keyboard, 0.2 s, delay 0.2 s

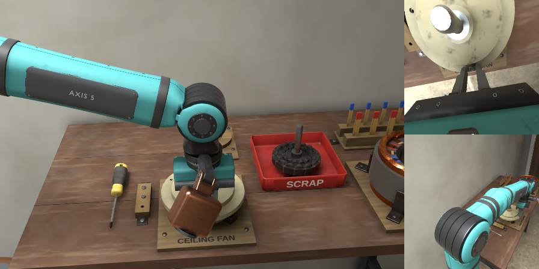R -9 569 614, 0 100 0, 100 0 6, 21. Camera 639, -1 53 84, 100 3 0

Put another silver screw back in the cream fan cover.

> r7
